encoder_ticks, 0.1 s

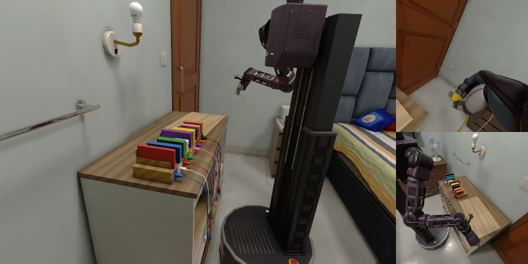R joints -37 12 63 113 6 -64 63, 99 -590 968, 22 -22 -95, -19 -97 18, 11, tips 13 28 105, 21 50 106, 6 51 105, -8 36 47, -18 35 43. Torso joints 822. Base. Camera 459 916 1214, -5 -94 -34, -100 4 3
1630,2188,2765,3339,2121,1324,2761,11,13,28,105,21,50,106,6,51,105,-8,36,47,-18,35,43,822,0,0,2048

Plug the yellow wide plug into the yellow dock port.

1669,2142,2729,3279,2100,1384,2768,0,16,50,96,18,39,101,5,42,101,-8,36,46,-18,35,43,822,0,0,2048
